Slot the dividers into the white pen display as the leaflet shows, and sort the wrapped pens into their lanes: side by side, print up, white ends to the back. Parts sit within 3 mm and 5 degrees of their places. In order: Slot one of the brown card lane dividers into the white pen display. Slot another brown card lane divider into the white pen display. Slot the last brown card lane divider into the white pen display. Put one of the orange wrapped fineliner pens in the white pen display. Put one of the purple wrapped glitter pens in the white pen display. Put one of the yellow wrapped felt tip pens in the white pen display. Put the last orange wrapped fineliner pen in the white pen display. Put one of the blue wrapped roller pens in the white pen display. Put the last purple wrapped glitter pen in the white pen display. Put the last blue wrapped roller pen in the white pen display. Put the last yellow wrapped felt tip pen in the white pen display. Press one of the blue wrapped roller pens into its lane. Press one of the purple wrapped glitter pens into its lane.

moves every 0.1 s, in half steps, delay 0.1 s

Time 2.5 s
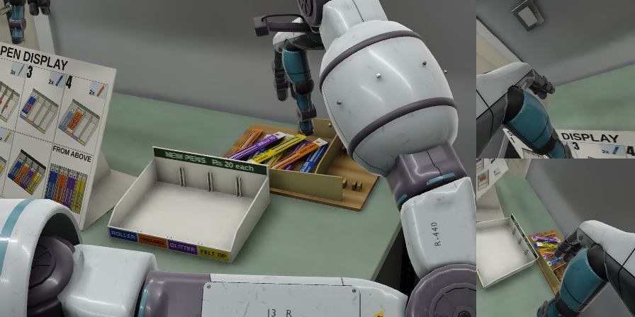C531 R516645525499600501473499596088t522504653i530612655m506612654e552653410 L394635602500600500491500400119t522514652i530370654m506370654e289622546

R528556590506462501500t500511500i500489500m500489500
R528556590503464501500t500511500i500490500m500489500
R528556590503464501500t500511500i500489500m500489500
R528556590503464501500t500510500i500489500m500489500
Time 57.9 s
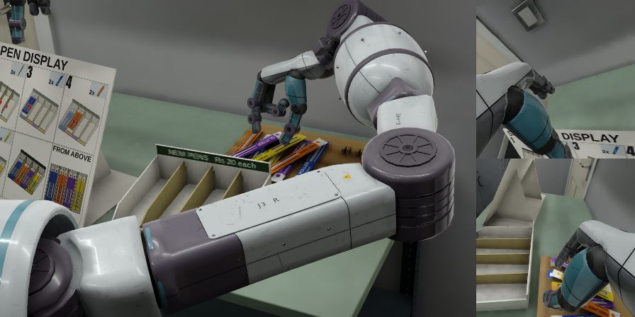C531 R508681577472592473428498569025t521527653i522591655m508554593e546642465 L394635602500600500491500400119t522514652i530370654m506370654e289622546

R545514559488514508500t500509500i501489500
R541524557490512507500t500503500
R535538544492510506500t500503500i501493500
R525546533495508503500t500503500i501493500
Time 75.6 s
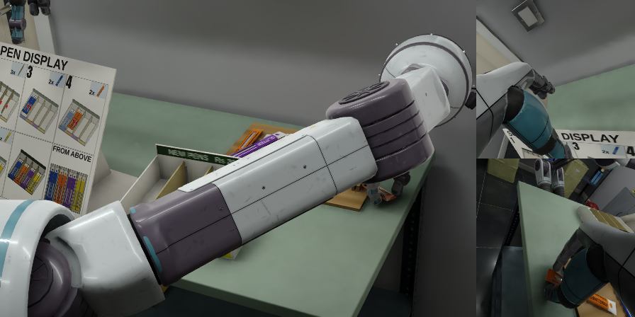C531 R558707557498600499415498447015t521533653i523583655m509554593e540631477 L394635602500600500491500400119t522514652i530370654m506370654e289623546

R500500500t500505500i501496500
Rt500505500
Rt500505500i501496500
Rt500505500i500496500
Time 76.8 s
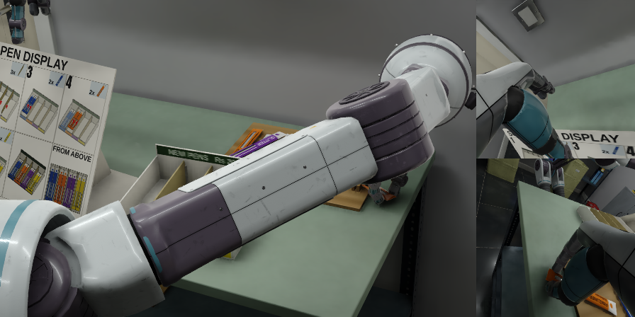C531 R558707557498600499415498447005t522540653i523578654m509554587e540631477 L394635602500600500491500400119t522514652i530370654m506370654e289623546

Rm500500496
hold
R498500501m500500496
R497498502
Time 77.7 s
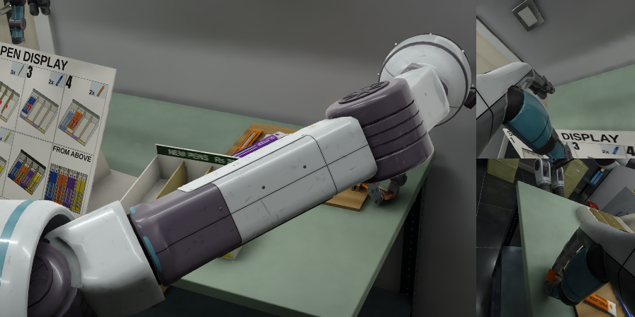C531 R557707557498600499415498447006t522540653i523578654m509556579e540631477 L394635602500600500491500400119t522514652i530370654m506370654e289623546

R500446500
R501420502500500500500
R498410501e490462500
R494402502497502499500
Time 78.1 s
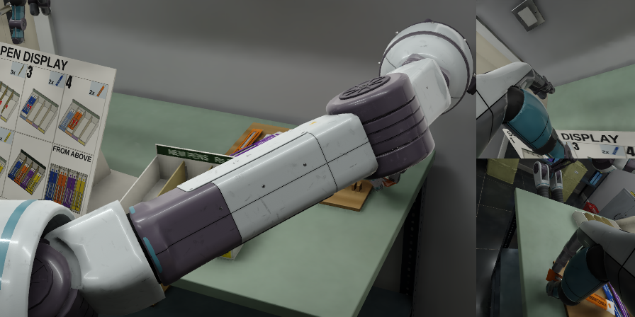C531 R558695557498600499415498447007t521540653i523578654m509556579e539626476 L394635602500600500491500400119t522514652i530370654m506370654e289623546

R486404500497504499500
R466412497496510498500
R443424491495516496500
R416450487493522497500
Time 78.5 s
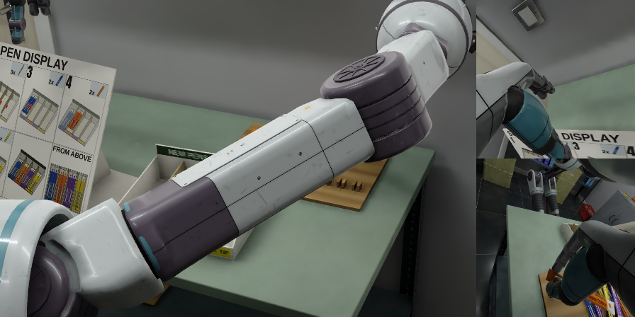C531 R553676557499600497413498451006t521540653i523578654m509556579e538618472 L394635602500600499491499400119t522514652i530370654m506370654e289623546

R397474484492528498500
R387492483491530497500
R384498483492532498500
R384502483490532500500
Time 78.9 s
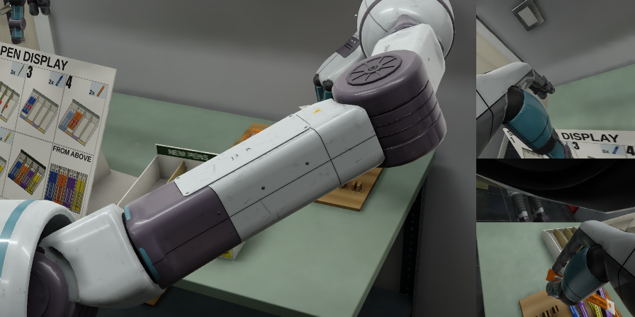C531 R532671553503600491405500469006t521540653i523578654m509556579e541616461 L394635602500600499491499400119t522514652i530370654m506370654e289623546

R384502483491532501500e508494463
R384502483491532501500e507496468
R384500483491532501500e507498471
R384502483491532504500e506500474
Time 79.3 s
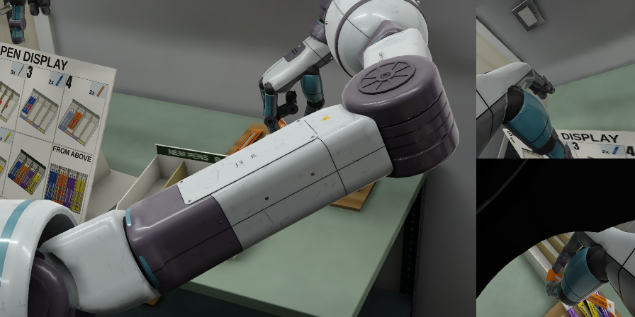C531 R509671549502599484400500491006t521540653i523578654m509556579e543615455 L394635602500600499491499400119t522514652i530370654m506370654e289623546

R384502483491532504500
R385502482491534504500
R385502482491534504500
R385502482492532506500
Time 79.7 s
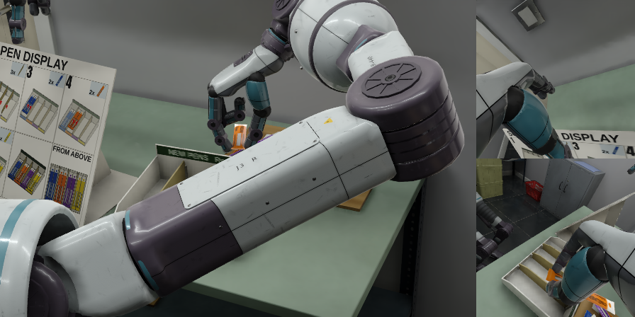C531 R485671545497597477401500513006t521540653i523578654m509556579e543613451 L394635602500600499491499400119t522514652i530370654m506370654e289623546

R387502483492532506500
R389500484492532506500e491478494
R399500484493528505500
R422502488495522503500
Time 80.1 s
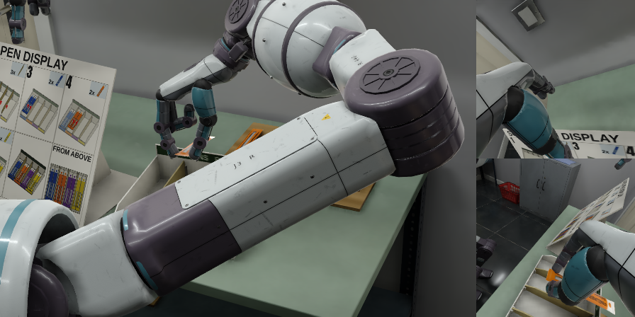C531 R462671541490595472406500534006t521540653i523578654m509556579e541608451 L394635602500600499491499400119t522514652i530370654m506370654e289623546

R448502492496516505500
R475502495
hold
hold
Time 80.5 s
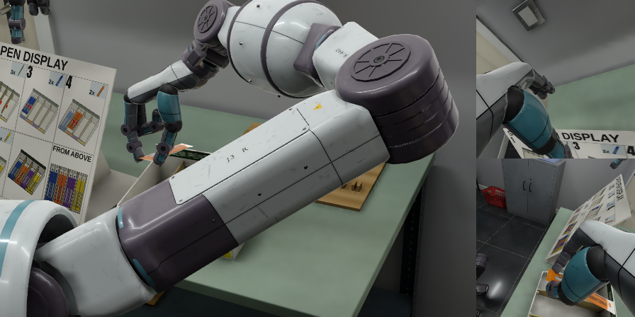C531 R453671539486594470409500542006t521540653i523578654m509556579e540607451 L394635602500600500491500400119t522514652i530370654m506370654e289623546

hold
R499522503503502501500
R501542504
R502558503
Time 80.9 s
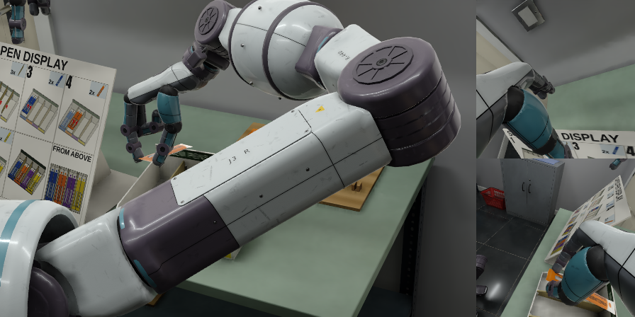C531 R453674540485595471410499543006t521540653i523578654m509556579e541608451 L394635602500600500491500400119t522514652i530370654m506370654e289623546

R501562504502500499500
R499564503
R500560500e502510513
R500550500
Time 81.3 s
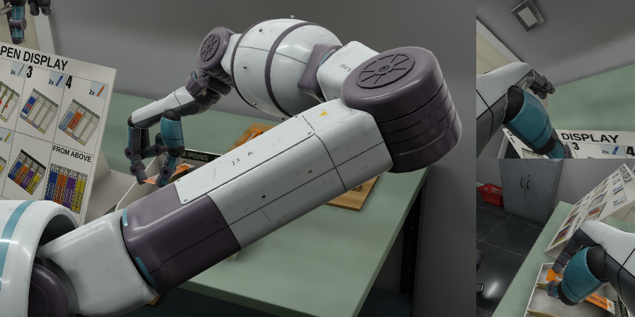C531 R453686541486595472410499543006t521540653i523578654m509556579e542612454 L394635602500600500491500400119t522514652i530370654m506370654e289623546

R500540500
R500528500
R500520500
R500510500
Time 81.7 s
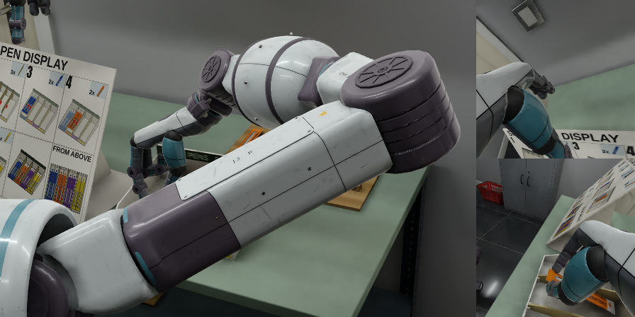C531 R453694541486595472410499543006t521540653i523578654m509556579e542613456 L394635602500600500491500400119t522514652i530370654m506370654e289623546

R500504500
hold
hold
R500498500
R502498499
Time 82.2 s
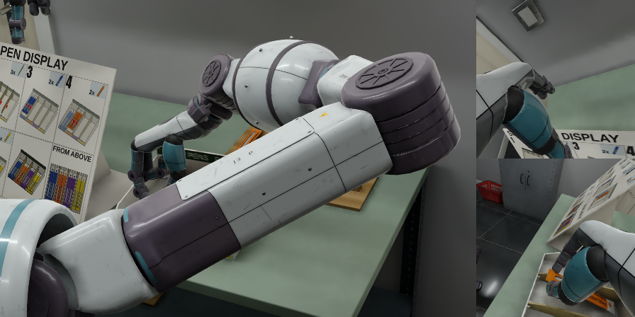C531 R453695541486595472410499543006t521540653i523578654m509556579e542613456 L394635602500600500491500400119t522514652i530370654m506370654e289622546

hold
hold
hold
Rt501506499i501494499
Rt500499500i500499500
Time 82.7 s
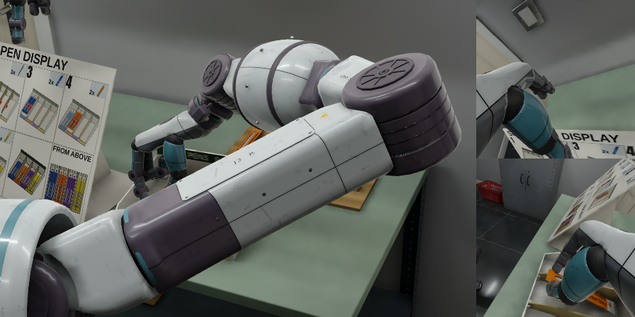C531 R453695540486595472410499543007t521540653i523578654m509556579e542613455 L394635602500600500491500400119t522514652i530370654m506370654e289622546

Ri500501500
hold
Rt500500499i500501500
Rt500499500i500501500
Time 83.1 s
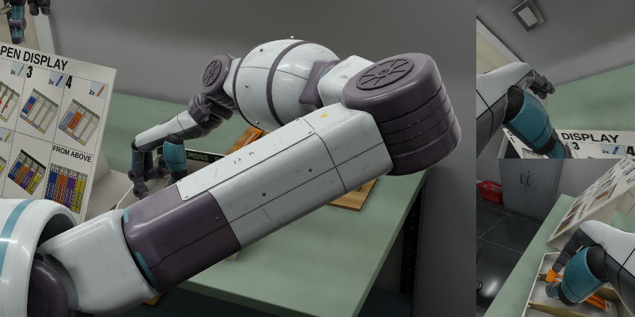C531 R453695540486595472410499543009t521538653i523579654m509556579e542613455 L394635602500600500491500400119t522514652i530370654m506370654e289622546

Rt500498500i499502500
Rt500498500
Rt501497500i500502500m500499503
Rt500497500i500501500m500498508
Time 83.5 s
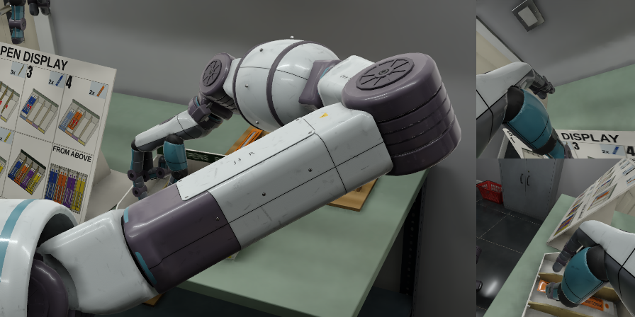C531 R453695540486595472410499543012t521536653i523581655m509556579e542613455 L394635602500600500491500400119t522514652i530370654m506370654e289622546

Rm500498509
Rm500499509
hold
hold
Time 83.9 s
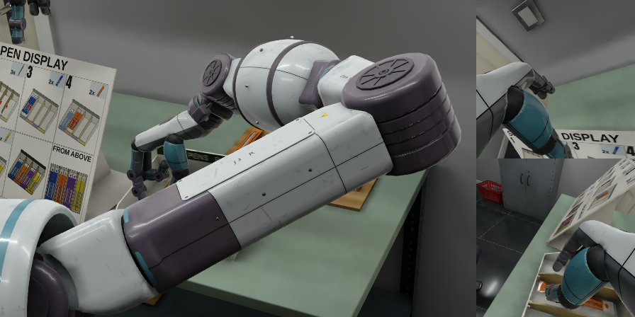C531 R453695540486595472410499543014t521534653i523582655m509553589e542613455 L394635602500600500491500400119t522514652i530370654m506370654e289622546

R500478500m499501502
R504458499502502499500m499501502
R524440500508502497500
R548438496514500493500
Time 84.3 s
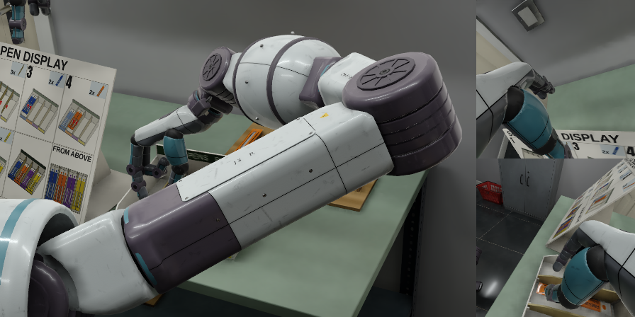C531 R454689541486595473410499544014t521534653i523582655m508554592e543613451 L394635602500600499491499400119t522514652i530370654m506370654e289623546

R571444495521498488500m500500501e519520429
R583456494524498486500e523536424
R584464495524500486500e523550428
R575468497523500487500
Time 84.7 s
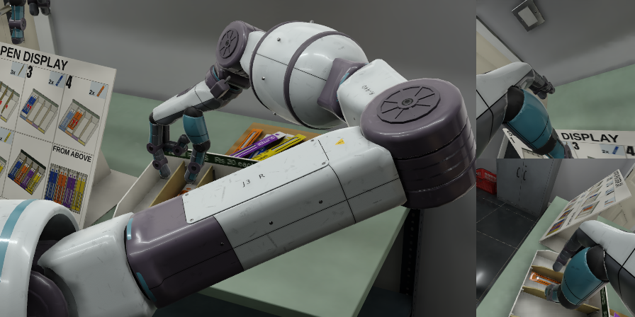C531 R469679540493599488410499543014t521534653i523582655m508554593e548621436 L394635602500600500491500400119t522514652i530370654m506370654e289623546

R557476497516500489500
R536484499510500490500
R517494500505500494500
hold
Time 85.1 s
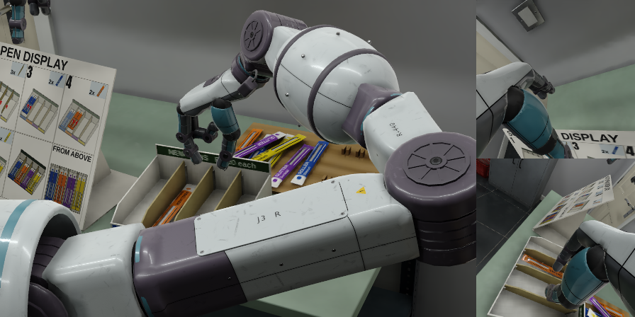C531 R480674540499600500410499544014t521534653i523582655m508554593e550628430 L394635602500600500491500400119t522514652i530370654m506370654e289623546

hold
hold
R509502523498504501500t500502500i500498500
R518506551497510502500t500504500i500496500
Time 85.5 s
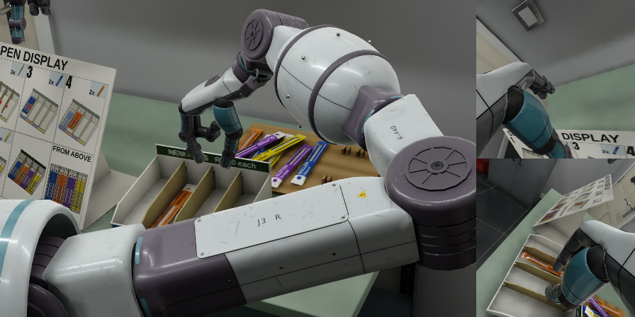C531 R480674540500600500410500544014t521534653i523582655m508554593e550627431 L394635602500600500491500400119t522514652i530370654m506370654e289623546

R527510581494516502500
R532514599492520503500t500503500i500496500
R537514610493522505500t500503500i500496500
R538516612496522505500i500496500
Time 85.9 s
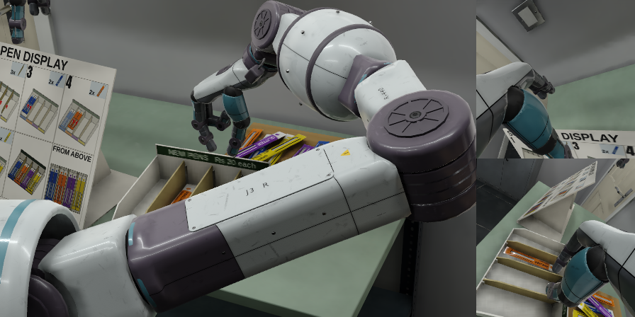C531 R485676557497600495416500554008t521538653i523578655m508554593e544613445 L394635602500600500491500400119t522514652i530370654m506370654e289622546

R541516613496522505500t500503500i501496500
R540514611496522505500t500503500i501496500e466472589
R538514612496524505500t500503500i501496500e466484589
R538514612498524504500t500503500i500496500e475512587
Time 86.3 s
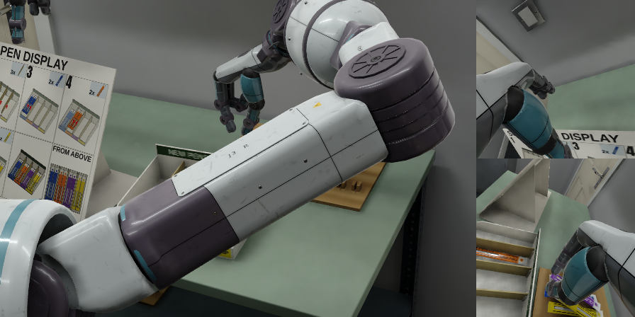C531 R492679580492599491425500566002t522541653i524573655m508554593e537608464 L394635602500600500491500400119t522514652i530370654m506370654e289622546

R538524608498522504500t500503500i500496500e486542582
R536536599498520504500t500503500i500496500e490556577
R529560577498516504500t500503500i501495500e494562562
R519576552499512503500t500503500i501496500e496552544
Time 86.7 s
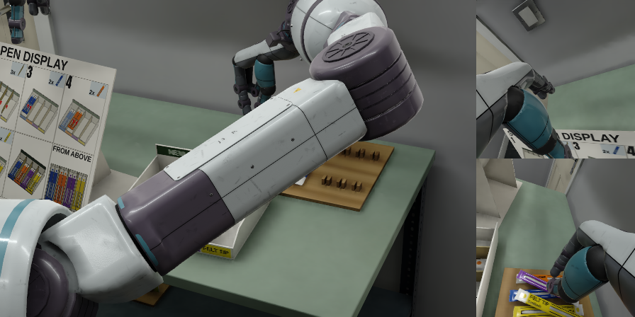C531 R499684601487599489435500576000t522545653i525568655m508554593e534617481 L394635602500600500491500400119t522514652i530370654m506370654e289623546

R511572524t499503500e500534522
R505550507t500503500i500498500
R502524499t500504500
R501510497502502499500t500504500
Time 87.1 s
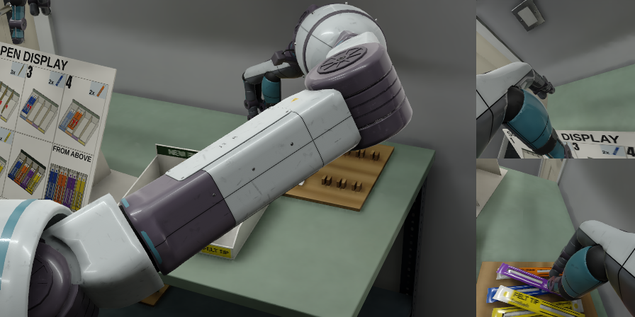C531 R500697606486598489438500578000t521547653i525566655m508554593e534623484 L394635602500600500491500400119t522514652i530370654m506370654e289623546

Rt500501500i500498499
Rt501504499i501495499m500500498
Rm500500496
hold
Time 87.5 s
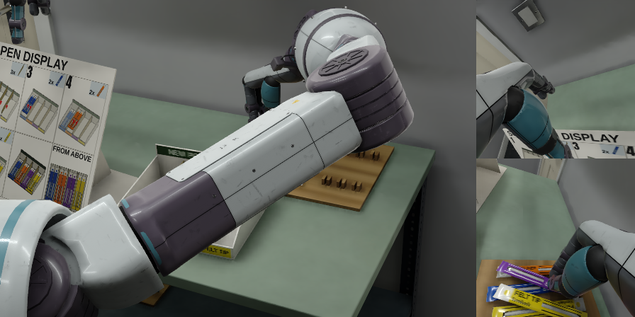C531 R500697606486598490438500579000t521549653i525565655m508554592e534622484 L394635602500600500491500400119t522514652i530370654m506370654e289623546

R501504502t500504499m500500496
R501510502501498502500m500500496
R503514501
R503512501
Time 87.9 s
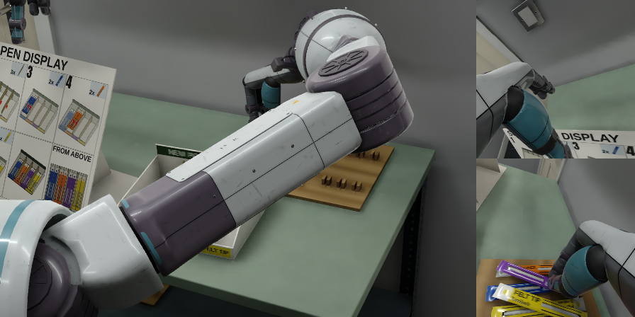C531 R501699606485598490438499578000t521549653i525565655m508554587e534624484 L394635602500600500491500400119t522514652i530370654m506370654e289623546

R500510500
R500508500
R500508500t500503499
R500508500
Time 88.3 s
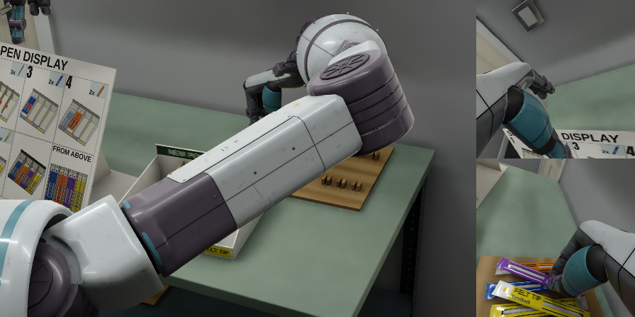C531 R501700606485598490438499578000t521549653i525565655m508554586e534625484 L394635602500600500491500400119t522514652i530370654m506370654e289623546

R500508500
R500508500i500497499
R500500500t500508497i501491497
Rt501513495i502486495m501500498
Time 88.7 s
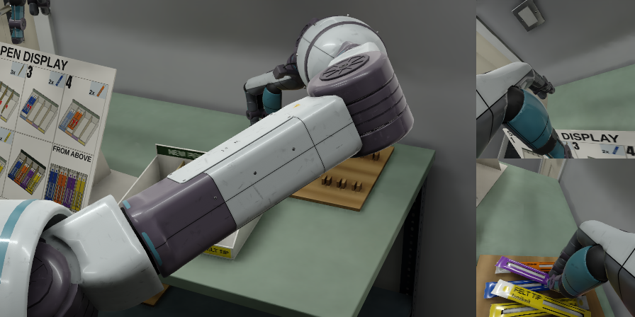C531 R501701606485598490438498578000t521549653i525565655m508554586e534625484 L394635602500600500491500400119t522514652i530370654m506370654e289623546

Rt502514495i503485494m501500496
hold
Rt502510497i502488496m500500497
Rt501505499i500493498m500501499
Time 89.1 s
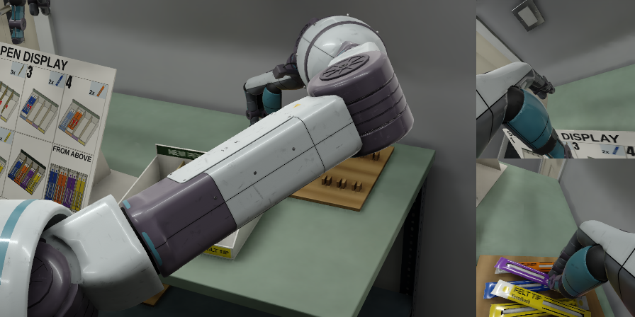C531 R501701607485598490438499578000t521550653i526564655m509554582e534625484 L394635602500600500491500400119t522514652i530370654m506370654e289623546

Ri500494498m500500501
R500502500t501506498m500500502
R498502497t500505499i500498499m500500504
R489502488m500500505
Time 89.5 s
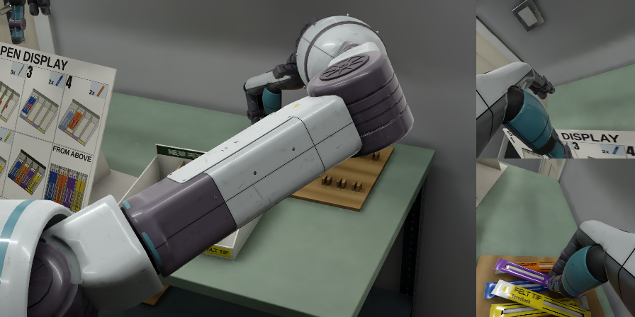C531 R501701606485598490438499578000t521548653i526563654m509555583e534625484 L394635602500600500491500400119t522514652i530370654m506370654e289623546

R484502480t501505499i500499500m500500503
R482502478t501504499i500501500m500500503
R484502484t501509498i501493498
Rt501504499i500499500m499500502
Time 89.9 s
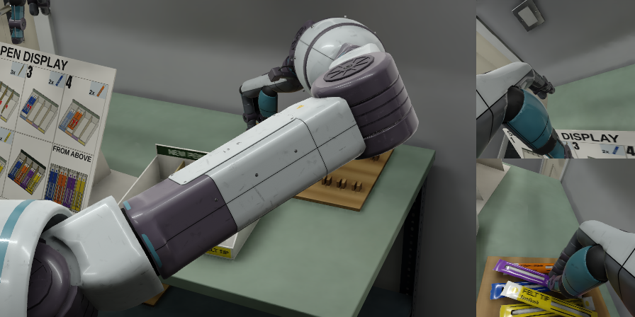C531 R498701603486598490438499578000t521548654i525564655m509555587e536624481 L394635602500600500491500400119t522514652i530370654m506370654e289623546

Rt501503499m499500503
Rt501506498i500497499
Rt502511497i502491497m501500500
Ri503486495m501500496
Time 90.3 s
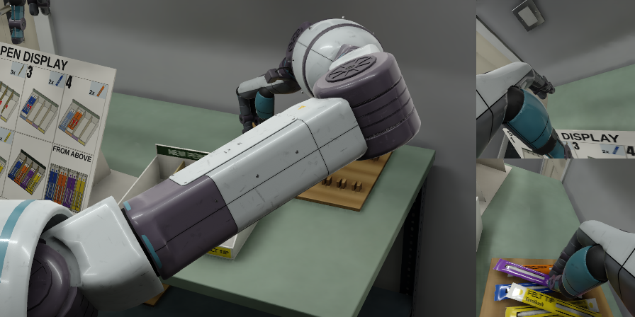C531 R497701602485598490438499578000t521549653i525565655m508554590e536624481 L394635602500600500491500400119t522514652i530370654m506370654e289623546

R500498500t501508498i501493498
R499496498t501506498i500494498
R497496495t501500499i499501500m500500501
R492498491500498500500t501490500i498513501m499500505
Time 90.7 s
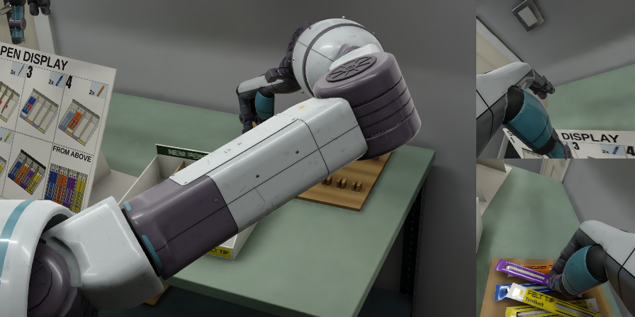C531 R497701602485598490438499578000t520549653i525564655m509554586e536624480 L394635602500600500491500400119t522514652i530370654m506370654e289623546

R480498482t501484500i499513500m499500506
R471500472500498500500t501486500i498518500
R460500460500496500500i499511499
R455500453m500500501
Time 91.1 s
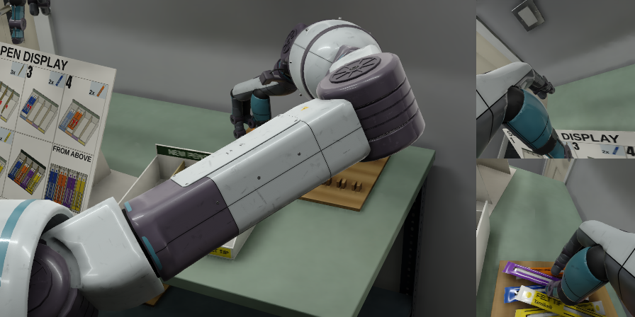C531 R493701598486598490437499577012t521534653i524579655m508554592e538623476 L394635602500600499491499400119t522514652i530370654m506370654e289623546

R453498452500496500500
R455500456500496500500
R463500464
R475500474
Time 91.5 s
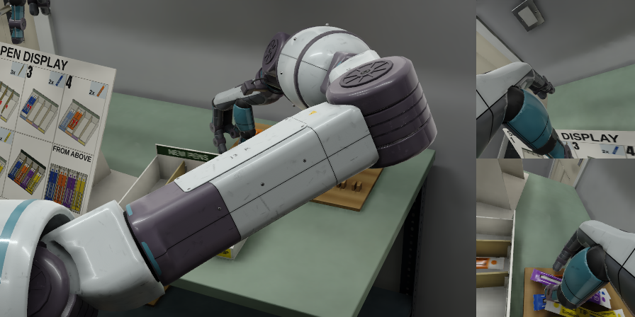C531 R483701588487599490434499576015t522533653i523583655m508554593e540621470 L394635602500600500491499400119t522514652i530370654m506370654e289623546

hold
hold
R500500500
R498502501500498500500
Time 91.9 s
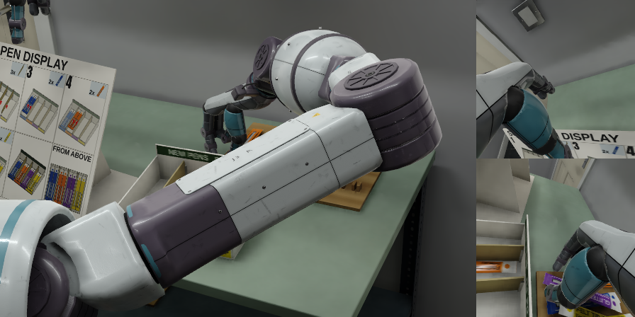C531 R481701586486599490435499576015t522533653i523583655m508554593e540621469 L394635602500600500491500400119t522514652i530370654m506370654e289623546

hold
R500500500
R500502500
R498508501499502503500
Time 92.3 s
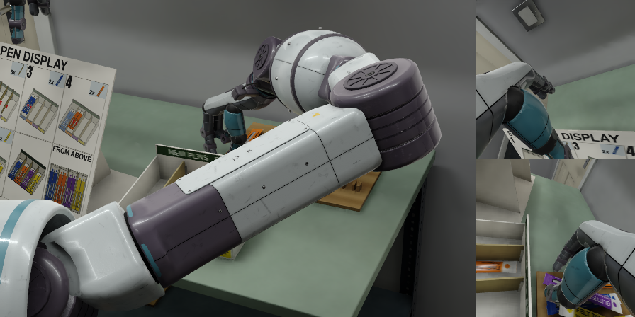C531 R481701586487599490434499575015t522533653i523583655m508554593e540621470 L394635602500600500491500400119t522514652i530370654m506370654e289623546

R498516501
R500518500
R500514500
hold
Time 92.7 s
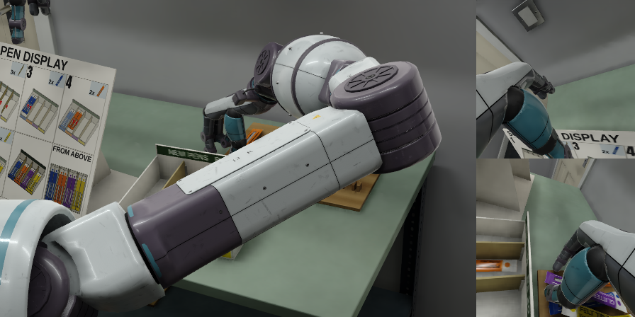C531 R481704586485598489435498576015t522533653i523583655m508554593e540622470 L394635602500600500491500400119t522514652i530370654m506370654e289623546

R498502501
Rt500501500
Rt500504500i500497500
Rt500505500i500496500
